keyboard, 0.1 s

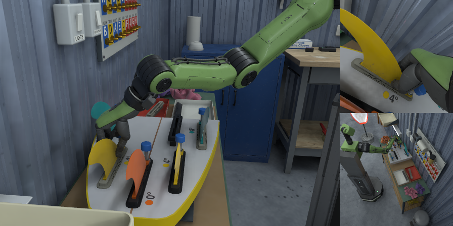R -130 359 649, 3 100 3, -99 2 10, 0, tips 16 39 123, 24 55 126, 6 53 125, -10 40 59. Base. Camera 485, 0 36 93, 100 -1 0

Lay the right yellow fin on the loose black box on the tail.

> r3 ring 0 0 -1
